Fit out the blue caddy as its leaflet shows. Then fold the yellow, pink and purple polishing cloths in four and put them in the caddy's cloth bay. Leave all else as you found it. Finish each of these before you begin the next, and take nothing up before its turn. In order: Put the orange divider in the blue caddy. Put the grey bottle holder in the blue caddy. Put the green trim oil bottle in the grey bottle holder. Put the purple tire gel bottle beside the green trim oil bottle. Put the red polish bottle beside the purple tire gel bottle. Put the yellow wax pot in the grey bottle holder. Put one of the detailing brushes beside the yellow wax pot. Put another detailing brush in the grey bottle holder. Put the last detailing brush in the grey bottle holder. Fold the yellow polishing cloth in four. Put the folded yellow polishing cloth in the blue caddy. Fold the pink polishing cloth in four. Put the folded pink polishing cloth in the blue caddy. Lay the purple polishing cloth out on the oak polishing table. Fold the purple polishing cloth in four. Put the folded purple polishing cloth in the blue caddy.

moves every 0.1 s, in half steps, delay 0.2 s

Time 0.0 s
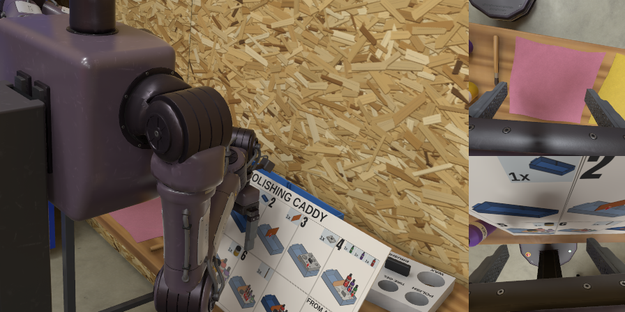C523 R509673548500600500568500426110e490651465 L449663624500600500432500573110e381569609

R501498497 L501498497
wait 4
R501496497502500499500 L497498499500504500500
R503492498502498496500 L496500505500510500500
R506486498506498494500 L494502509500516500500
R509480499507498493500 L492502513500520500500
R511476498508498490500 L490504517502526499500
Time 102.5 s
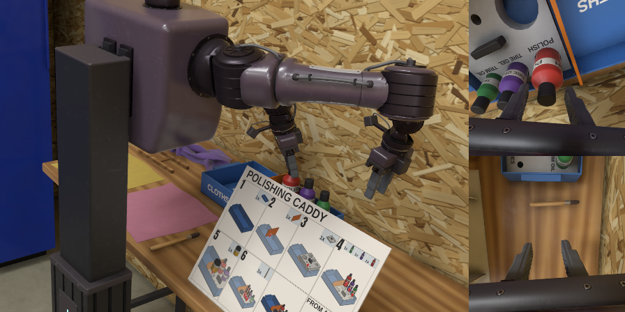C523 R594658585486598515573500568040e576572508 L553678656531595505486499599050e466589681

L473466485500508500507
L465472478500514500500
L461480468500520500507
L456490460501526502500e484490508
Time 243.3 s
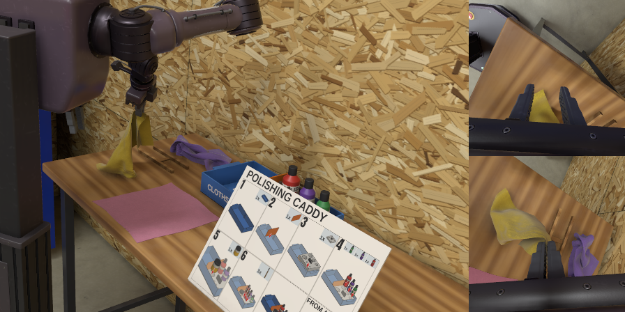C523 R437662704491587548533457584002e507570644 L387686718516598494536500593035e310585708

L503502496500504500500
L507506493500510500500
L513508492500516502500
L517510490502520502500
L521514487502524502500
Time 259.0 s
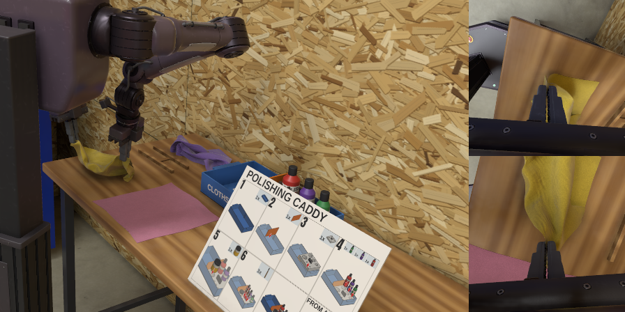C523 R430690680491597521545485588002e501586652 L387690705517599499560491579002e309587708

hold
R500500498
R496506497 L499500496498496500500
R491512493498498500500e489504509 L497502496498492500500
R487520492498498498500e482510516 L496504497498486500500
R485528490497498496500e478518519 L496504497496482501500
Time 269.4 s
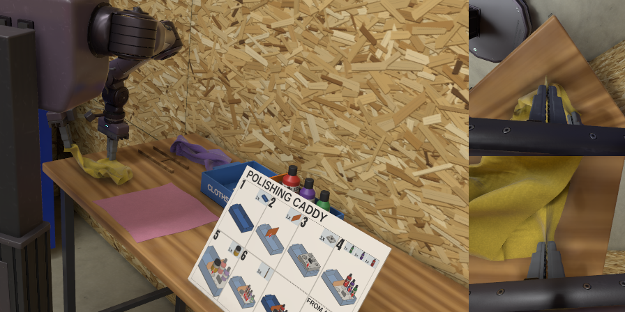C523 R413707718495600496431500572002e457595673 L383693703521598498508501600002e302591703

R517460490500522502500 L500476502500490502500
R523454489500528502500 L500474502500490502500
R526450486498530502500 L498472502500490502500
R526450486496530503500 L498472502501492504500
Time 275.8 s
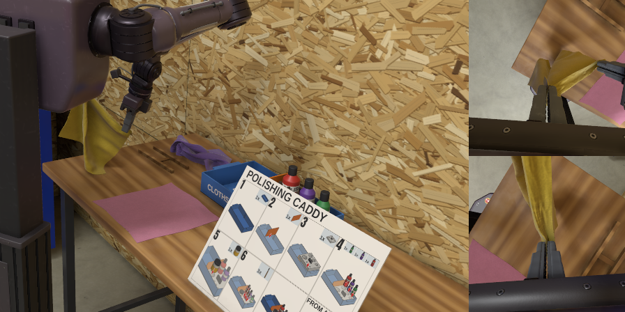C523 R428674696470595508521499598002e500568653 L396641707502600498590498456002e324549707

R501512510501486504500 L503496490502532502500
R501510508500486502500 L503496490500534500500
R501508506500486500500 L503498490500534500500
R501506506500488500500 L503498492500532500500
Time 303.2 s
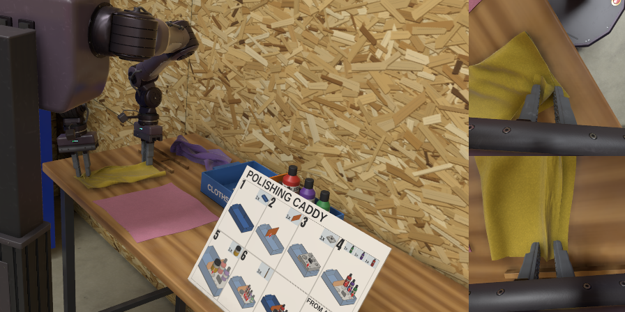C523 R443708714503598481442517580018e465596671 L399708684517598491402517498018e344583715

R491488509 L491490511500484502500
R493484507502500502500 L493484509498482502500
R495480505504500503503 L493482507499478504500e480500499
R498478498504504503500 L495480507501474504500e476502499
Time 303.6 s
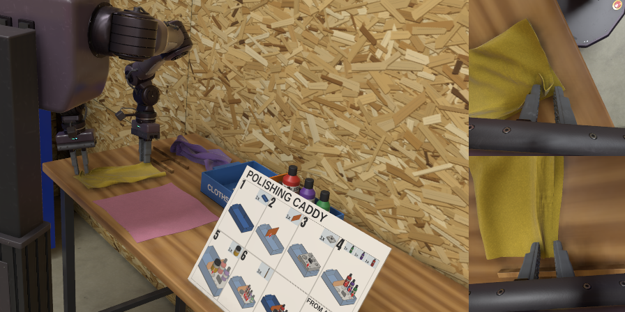C523 R441707716503598481442518580018e462596672 L397707687517598492402516488018e342582715

R501478496504506503500 L497478504501470504503e472504500
R503480492504508503500 L498478502499468504500e469516496
R504482487503510504500 L498484502499468504500e469522496
R506484485503510504500 L498486502499468504500e479516497
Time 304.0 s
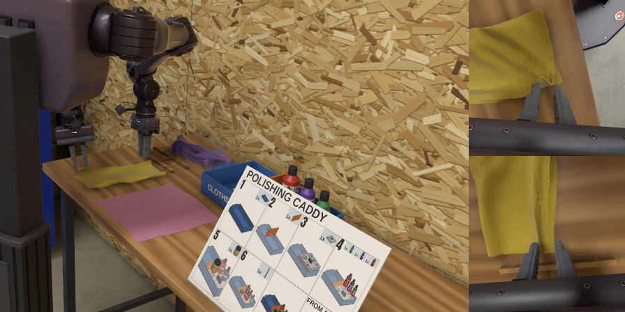C523 R440702717500599484444513582021e469592671 L395702689515599495407513466018e334583715

R506486483504512503500 L498486502500468502504e488506498
R506486481504512503500 L500486502500468502500e494502499
R508486483503512504503 L498486502499468504500e500498500
R508486483503512504500 L498486502499468504500
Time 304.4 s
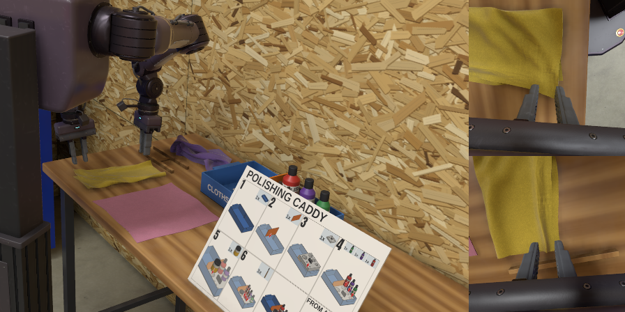C523 R441699714496599487452509587021e477590668 L395699690514599498418510444022e330585714

R506486483503512504500 L498488502498468502500
R506486483503512504500 L498488502498468502500
R506488483504512503500 L498486502500468502503
R506488483504512503500 L498488502501468504500
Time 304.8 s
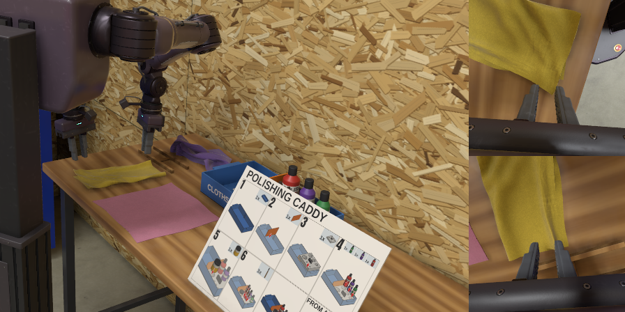C523 R442696711493599490460506591024e485588665 L394697691512599499434507425022e329585714

R506486483503512504500 L498488500498466502500
R506486485503512504500 L498488502498466502500
R506488485503514504500 L498488502498468502500
R504490481503514504503 L503490504498468502500
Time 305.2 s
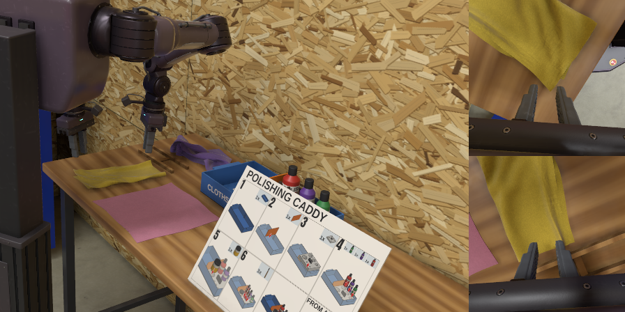C523 R444694708489599493468503595024e491588660 L394694692510599501456506411025e328585714

R504492481502514502500 L501492504498468502500
R502494482500514502500 L503494504496468501500
R500494482500514502500 L503494506496468501503
R499496480500514502500 L505496507498468500500
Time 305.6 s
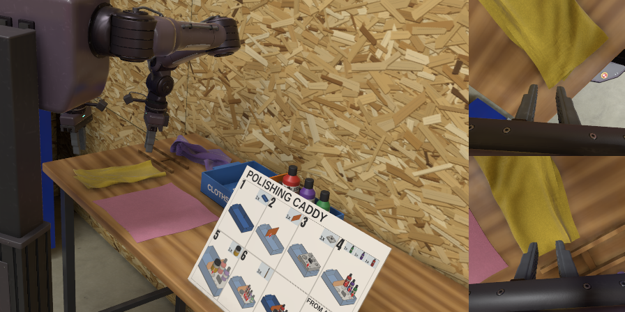C523 R445692704487599497479501598027e496588656 L394692693508600502479503402025e328586714

R501496480500514502500 L505496505498468500500
R501496480500514500500 L505496505496468501500
R499496480500514500500 L507496505496468501500
R500496482500514502503 L505496505496468501500
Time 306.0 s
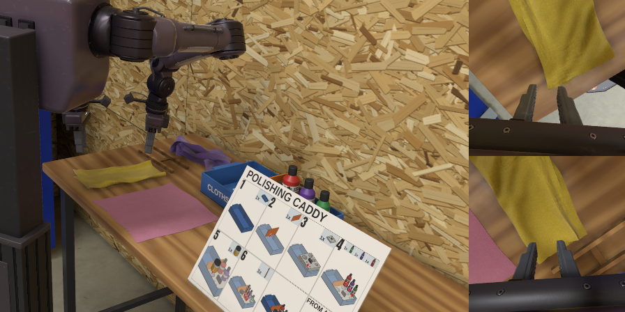C523 R445691701485599498490500599027e500588652 L395691695508600501504501400028e328587714

R502496482500514502500 L505496505496468501500
R501496480500516500500 L505496507496466499500
R499496480500516500500 L505496507496468499503e502498500
R499496480500514502500 L505496505498468500500e504498501
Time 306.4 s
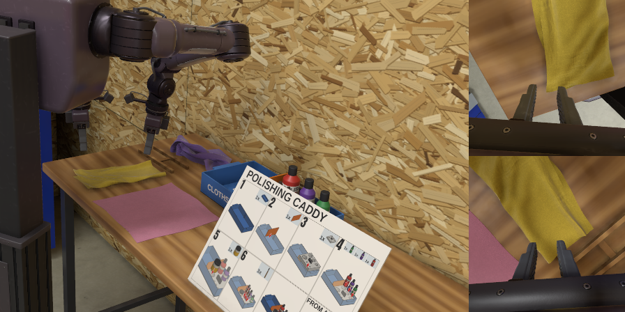C523 R445690697484599500501500600030e503589649 L397691697507600499529497404028e327588713

R499496480500514502500 L505496505498468500500
R502496482500514500500 L505496505496468501500
R500498482500514500500 L505498505496468501504
R498498482500516502503 L509498507496468501500
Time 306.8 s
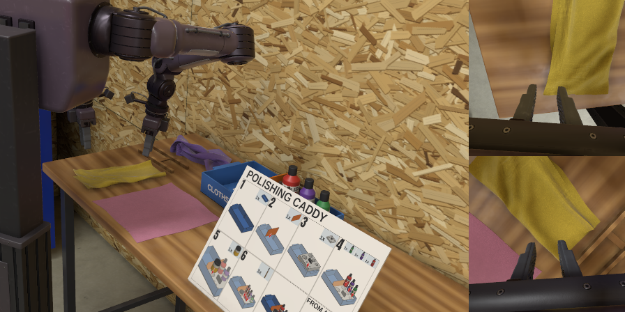C523 R445690693484599502513500599030e506590645 L398690698508600499552495415031e327589713

R494498483500516502500 L511498505496468501500
R494498485500516502500 L510498503496466501500
R494500487500516502500 L512500500496468503500
R490500487500516502500 L514500502498468502500
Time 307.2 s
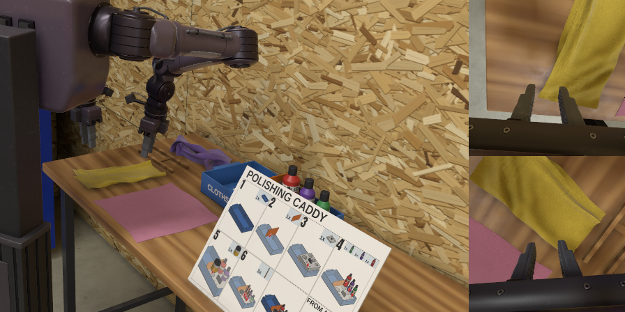C523 R445689689483598504525500597033e508591642 L400690700508600497572492431032e328591713

R490500487503516504500 L515500504498468500503
R490500487503516504500 L512500502496468501500
R490500487500516502500e503502496 L514500500496468503500
R490500487500516502503e502500498 L514500500496468503500
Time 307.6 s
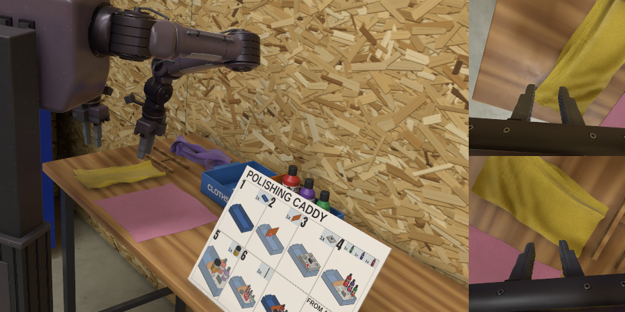C523 R443690687482598507535500594033e509592640 L403690701508600497586492449032e330592713

R490500487502516502500 L514500502496468503500
R490500487502516502500 L514500502498468502500
R490502487500516502504 L514502502498466500500
R490502487500516502500 L514502502496468501500
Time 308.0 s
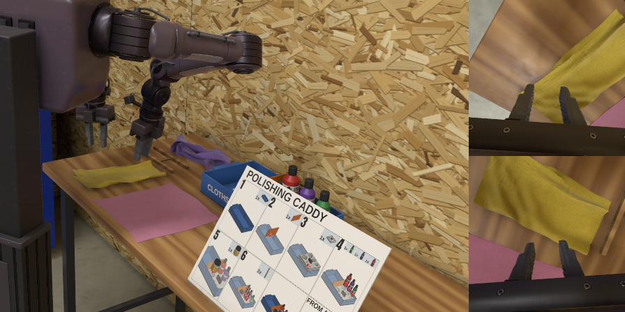C523 R441690684481598511548500588033e510593638 L407690702507600495597492475035e334595713

R489500489503516504500 L514500500496468503503
R489502491503516504500 L514502498496468503500
R491504491500516502500 L516504498498468502504e518506500
R489504493502516502500 L516504496498468502500e520506499
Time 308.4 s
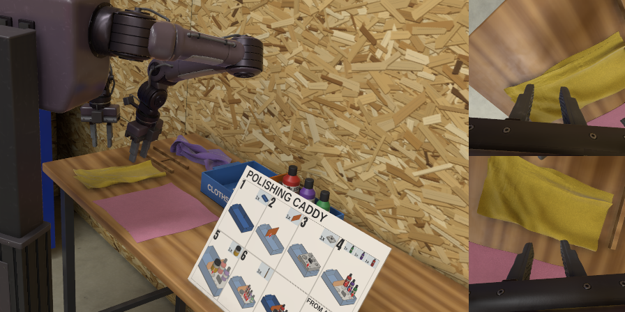C523 R439690682480597514559500581037e511595636 L410691702506600494600494501035e337598713

R487504496502516502503 L515504494496468503500e520512497
R487506494502516502500 L515504494496468503500e520512497
R487506496502516502504 L515506492498468502500
R489506495502516502500 L515506492498466502500
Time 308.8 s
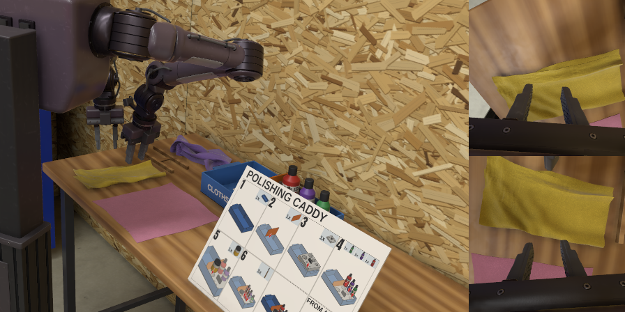C523 R437692681481597517569500573037e511597635 L414692702506600493597496526039e341600713

R490506497502516502500 L515506494496468503503
R490506497502514502500 L511506494498472502500
R492504497502512502500 L509504495498478502500
R494502497500508502500 L508502497498484502500
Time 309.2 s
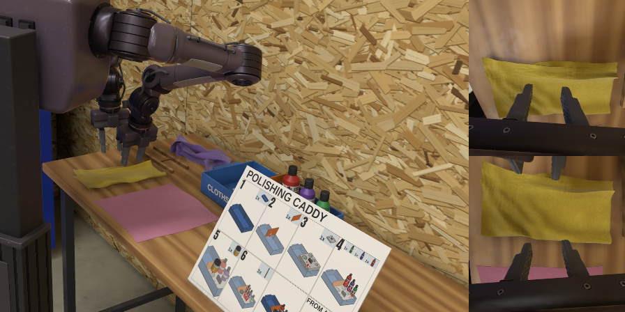C523 R435693681482596521577500564041e510600635 L418694701506600493587499549039e344603712

R496502499500506500500 L505500495498488502500
L501500496500494500500
hold
hold
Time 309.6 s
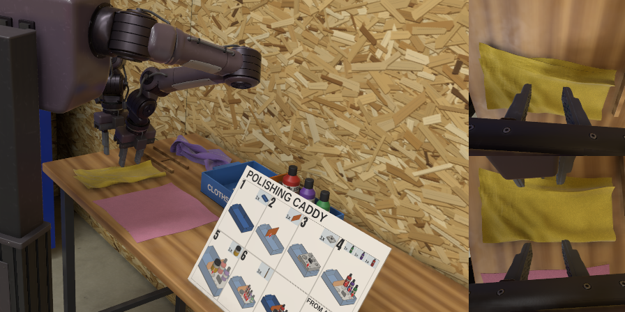C523 R434694681483596523581501559041e510601635 L420694700505600492581501559042e346604711

hold
R496508503502500500500 L498510500
R495522507502500502503 L496522503502498502500
R491534511502498502500e489510511 L495534505
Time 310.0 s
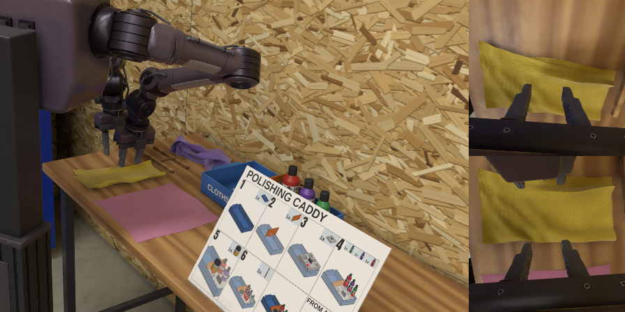C523 R434694681483596523581500559041e509602635 L419695700505600493581500559042e346604711

R488540516e484516516 L495542509
R490538515502498502500e485520510 L493542507502498500500
R491532509502498502500e489516508 L495534505
R495524505 L498524500
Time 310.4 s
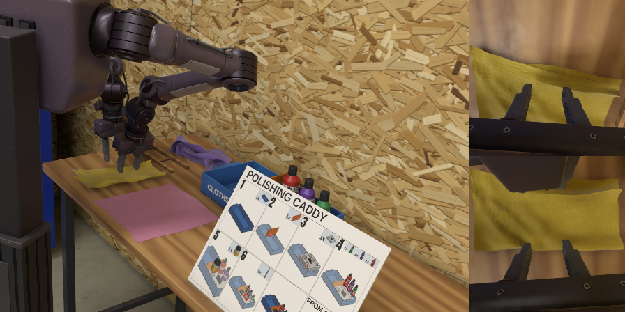C523 R432702684482595524580500560044e507605637 L419703702504600494580500560042e347607709

R498516500 L498516498
R499512496 L498510498
R497508496 L500508498
hold
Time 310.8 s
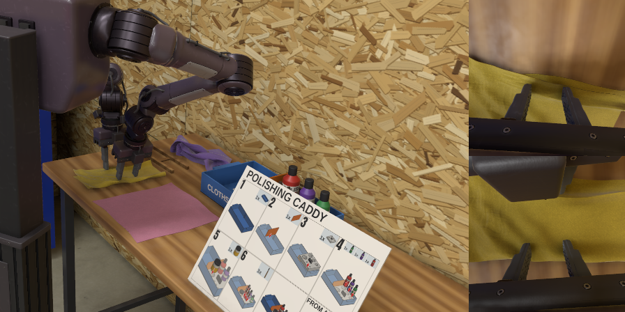C523 R431708685481595525580500560044e506607638 L418708702504600494580500560042e347609709

R500500500
hold
hold
L498498500
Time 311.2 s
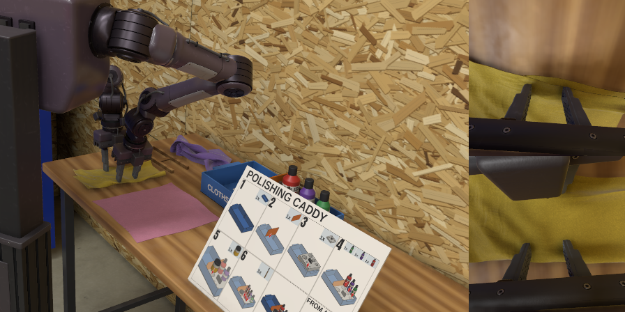C523 R431709685481595525580500560044e505608638 L418709702505600494580500560042e348610708

R498500498 L496500503
R498504498 L493502505
R498504500 L494504503
R498504500 L498504498
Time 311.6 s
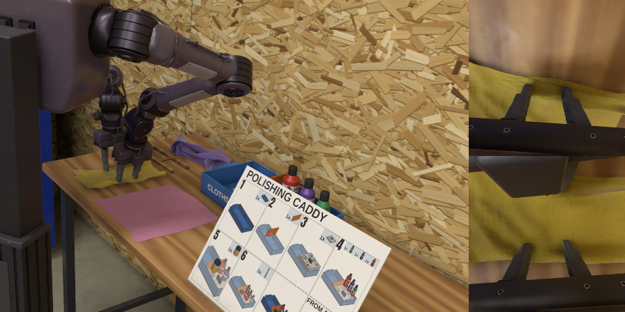C523 R431709685481595525580500560044e505608638 L418710703505600494580500560042e347610709

R498504500 L498506498
R498502498500500500490 L498506498500500502493
R498504498500500500490
R498504500500500500490
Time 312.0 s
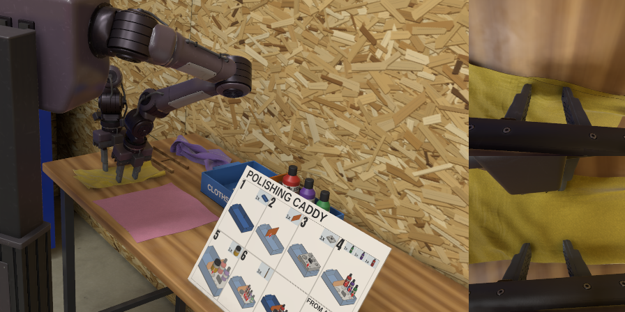C523 R431709685481595525580500560044e505608638 L418710703504600495580500560042e348610708

hold
hold
hold
R498504498500500500493 L498506498500500500492
hold
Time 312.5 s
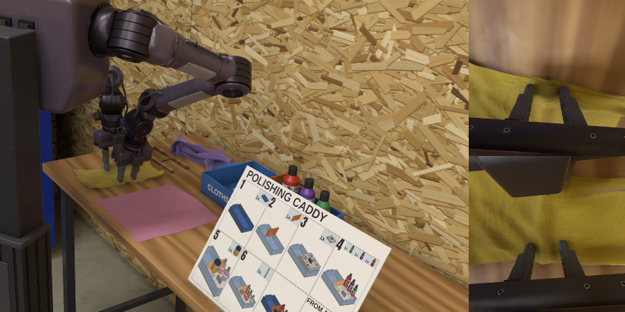C523 R431709685481595525580500560035e505608638 L418710703504600495580500560036e348610708

hold
L496504499
R500506498500500500493 L496504499500500500492
hold
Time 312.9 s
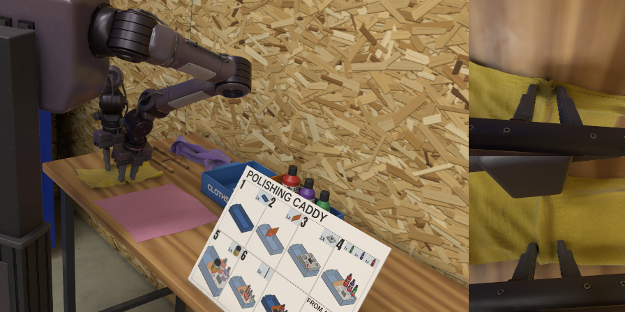C523 R431709685481595525580500560028e505608638 L418710703504600495580500560028e348610708

R499504496 L498506498
hold
R499506496498500500492 L498504498500500498492
hold
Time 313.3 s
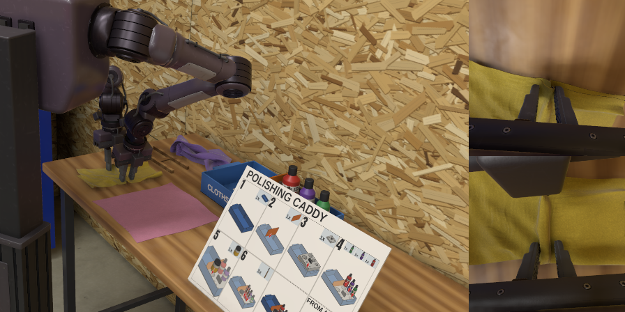C523 R431709686481595526580500560021e505608638 L418710703504600495580500560021e348610708

R498506498500500498494 L498506498500500500494
hold
L498506498500500500495
L498506498500500500495
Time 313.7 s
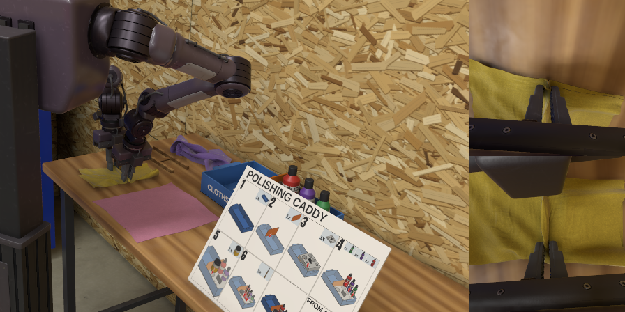C523 R431709686481595525580499560007e505608638 L418710703504600495580500560009e348610708

hold
hold
hold
L498504498
hold
hold
L498506498
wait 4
R499508496
L498504498
hold
R499506496 L498506498
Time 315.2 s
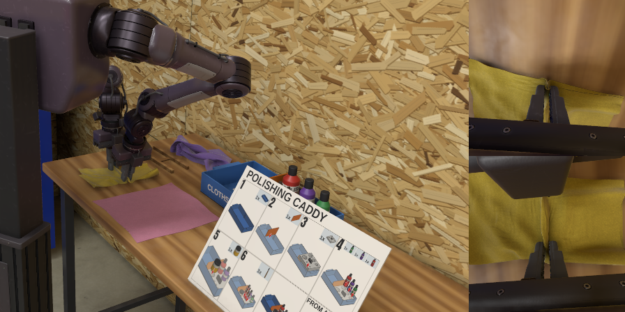C523 R431709686481595525580500560007e505608638 L418710703504600495580500560007e348610708

hold
hold
hold
hold
L498504498
hold
hold
L498506498
hold
hold
R500508498
hold
R499506496 L498504498
hold
L498506498
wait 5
L498504498
R500508498
L498506498
R501506496
hold
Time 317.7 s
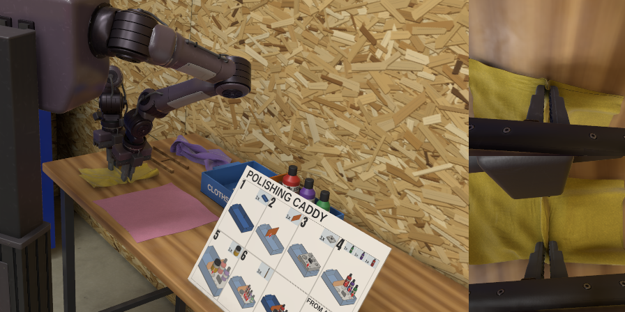C523 R431709686481595525580500560007e505608638 L418710703504600495580500560007e348610708

hold
R500508498
hold
R499506496
hold
hold
hold
R500508498 L498504498
hold
R499506496 L498506498
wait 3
R500508498
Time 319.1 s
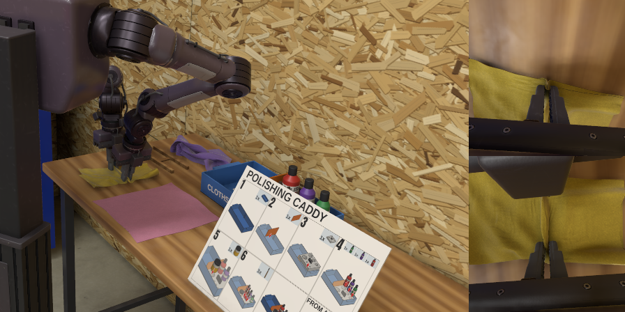C523 R431709686481595525580500560007e505609638 L418710703504600495580500560006e348610708

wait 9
R500506498 L498504498
R500504498
R500502498 L498502498
hold
R500500498500500500495
hold
hold
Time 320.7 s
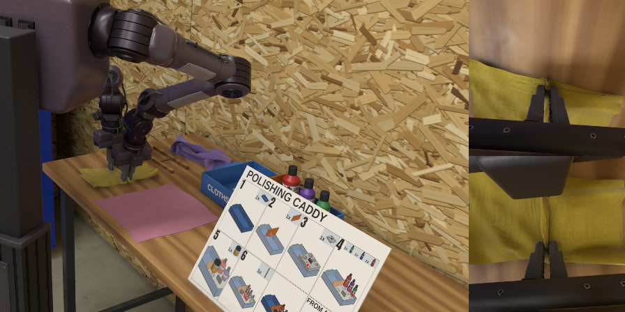C523 R431709686481595525580500560006e505608638 L418710703504600495580500560006e348610708

R499502496
hold
hold
hold
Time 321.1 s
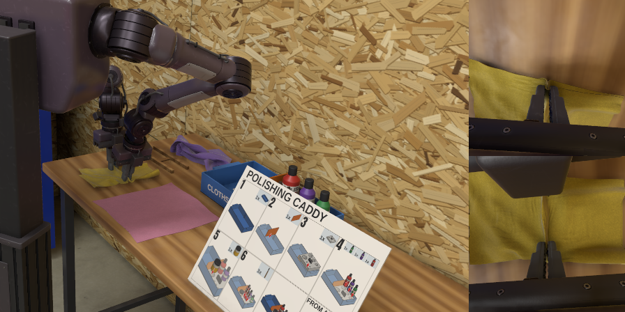C523 R431709686481595525580500560003e505608638 L418710703504600495580500560006e348610708

R500500498 L497500496
hold
R500498498 L498498498
hold
R498496498 L498498498
L498498498
L498496498
R500496500
